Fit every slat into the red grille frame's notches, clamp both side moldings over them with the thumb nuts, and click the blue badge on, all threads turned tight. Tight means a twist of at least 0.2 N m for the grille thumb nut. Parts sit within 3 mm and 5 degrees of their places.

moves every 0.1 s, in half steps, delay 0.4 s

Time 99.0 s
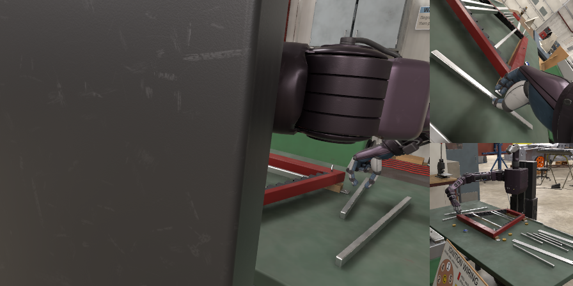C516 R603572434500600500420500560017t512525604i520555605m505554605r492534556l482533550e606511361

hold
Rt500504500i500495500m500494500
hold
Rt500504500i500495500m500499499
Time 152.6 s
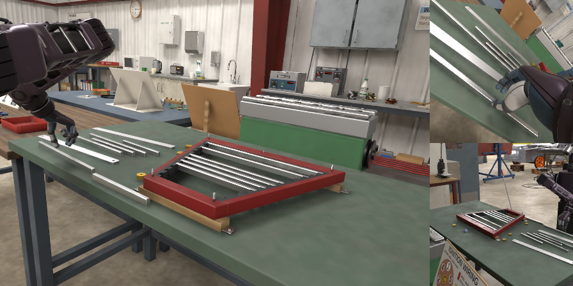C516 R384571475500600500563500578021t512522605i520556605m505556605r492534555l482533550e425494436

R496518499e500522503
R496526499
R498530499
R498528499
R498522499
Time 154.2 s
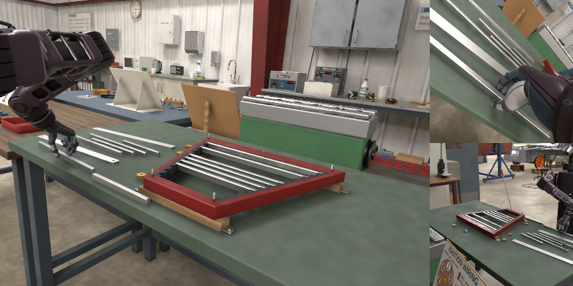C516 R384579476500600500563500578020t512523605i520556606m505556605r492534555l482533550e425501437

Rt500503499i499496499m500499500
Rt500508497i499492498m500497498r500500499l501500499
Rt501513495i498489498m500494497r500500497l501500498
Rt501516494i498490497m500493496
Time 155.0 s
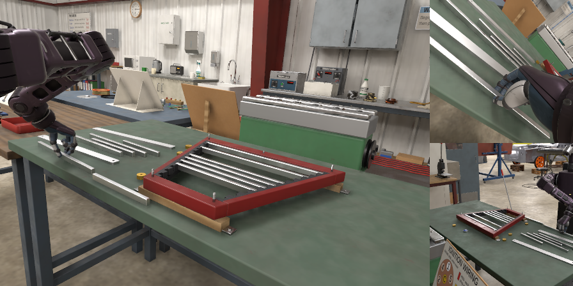C516 R384579476500600500563500578008t513529605i521549606m505550605r492534554l482533549e425501437

R500448497e506458495
R501420498r500500498l500501498e505430489
R518404498e523422482
R546410493e548426473
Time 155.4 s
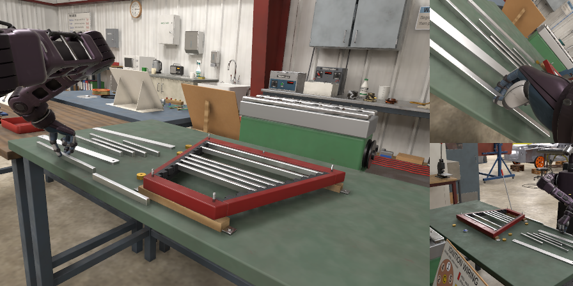C516 R384578476500600500563500578007t512529605i520549606m505550605r492534551l482533546e425500437

R578434489t503516495r499501498l500501499e561422462
R601464488e558424455
R612484486e569446453
R614494484e588482454
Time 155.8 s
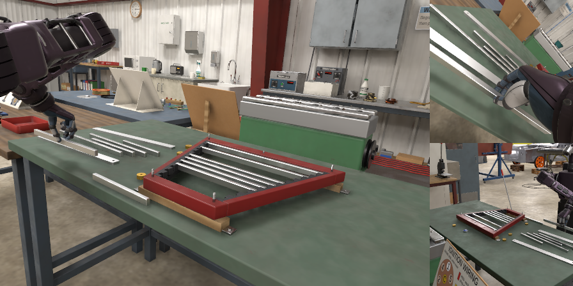C516 R385564476500600501563499578007t512529604i520549606m505550605r492534549l482534544e427489435

R615498485
R615500485498498499500t503516494r500501499l500501499
R612498486
R611498485
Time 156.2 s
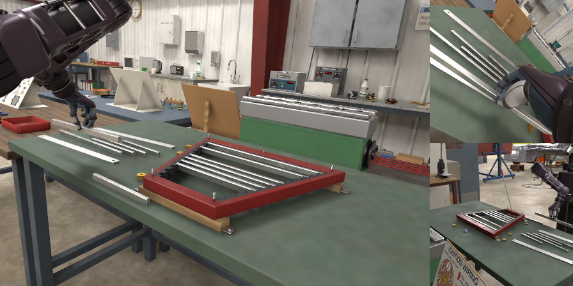C516 R404555473500600501563499578007t512529605i520549606m505550605r491535548l482535543e440475427

R610498486e580520431
R611496487e581536425
R612498486e580550420
R612498486e568548420
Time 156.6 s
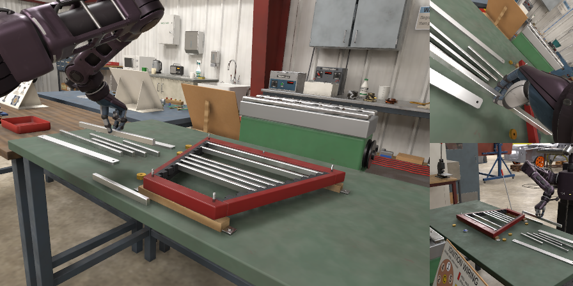C516 R429555471500600500562500578007t512530605i520549606m505550605r491535547l482535543e459476416

R614498487e555544424
R611496487500498500500
R610496486e534534434
R611498485
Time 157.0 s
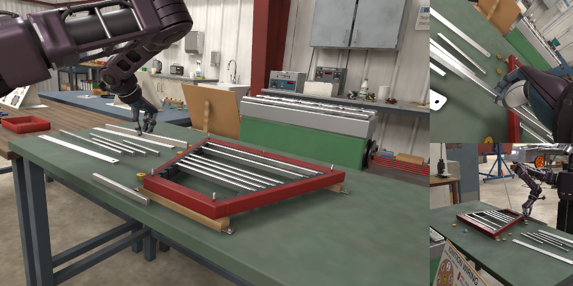C516 R452555468500600500562500579007t512530605i520549606m505550605r491535547l482536542e476482401

R612498486501500498500
R611496487
R611496487
R611496487
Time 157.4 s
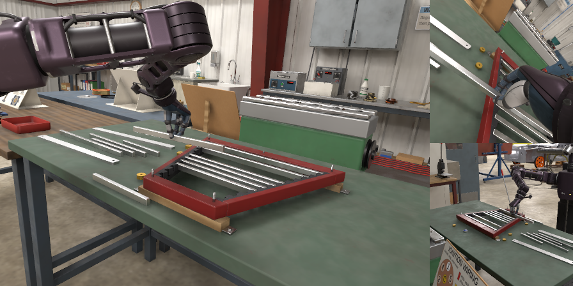C516 R476555465500600500561501579007t512530605i520549606m505550605r491535547l482536542e485490386

R611496487e503508492
R607500487501498498500e500508503
R594506488
R576516489
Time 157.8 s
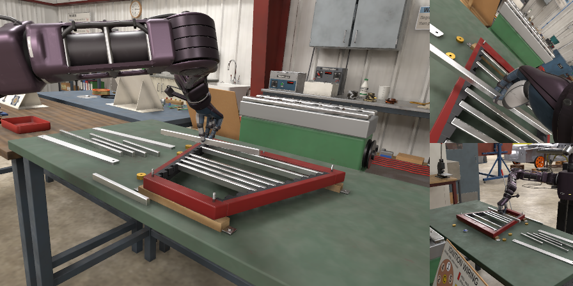C516 R499555463500600500561500579007t512530605i520549606m505550605r491535547l482536542e488494378

R545526495
R519534497
R503528500
hold
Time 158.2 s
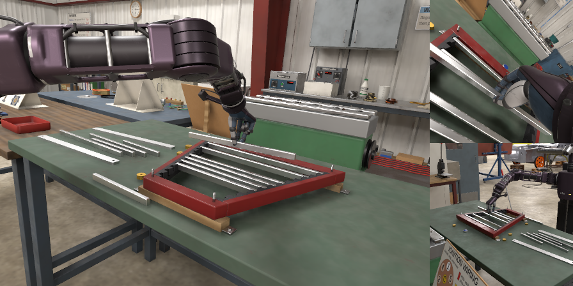C516 R522556460500600500561500580007t512530605i520549606m505550605r491535547l482536542e489497378

R496500499
hold
hold
hold
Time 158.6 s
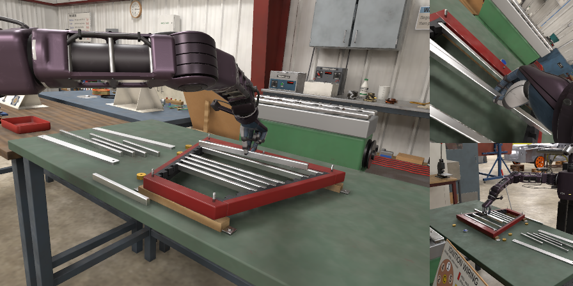C516 R529562460500600500560500580007t512530605i520549606m505550605r491535547l482536542e488501381

hold
R494496498
hold
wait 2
R497496498500504503500
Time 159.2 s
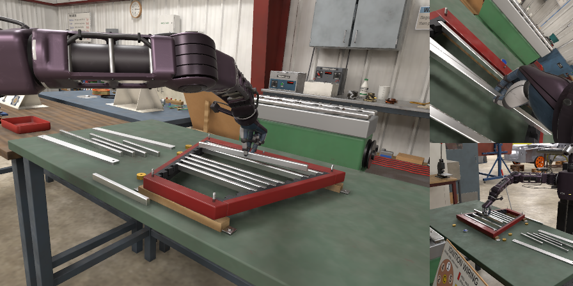C516 R529563460500600500561500580007t512530605i520549606m505550605r491535547l482536542e488501381

R495500497502508504500
R495506497503506502500
R498510496
R497512498m500495498r500501500
